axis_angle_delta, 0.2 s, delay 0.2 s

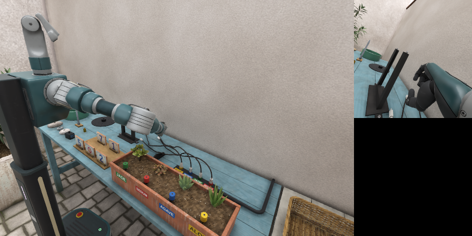R 483 -226 159, 28 66 -69, 49 52 70, 14, tips 17 27 106, 18 68 108, 7 43 74, -10 40 66, -21 39 60. Base. Camera -376 -915 690, 82 42 -40, 48 -88 6

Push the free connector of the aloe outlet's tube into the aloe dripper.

position: 5.2 4.1 -3.2; rotation: -0.54 -0.77 0.34 22.9; thumb: 0.0 0.0 0.0; index: 0.0 0.0 0.0; middle: 0.0 0.0 -0.1; little: 0.0 0.0 0.0
base: 0.0 0.0 0.0
